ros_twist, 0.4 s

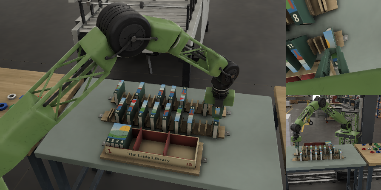R 993 -209 84, 0 0 -100, 59 -81 0, 18. Base. Camera 199 -758 933, 48 64 -61, 77 -63 -6

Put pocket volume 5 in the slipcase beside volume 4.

twist: {linear: {x: -0.006, y: 0.003, z: 0.179}, angular: {x: 0.00, y: 0.00, z: 0.00}}
gripper: {position: 0.009}
cmd_vel: {linear: {x: 0.000, y: 0.000}, angular: {z: 0.000}}
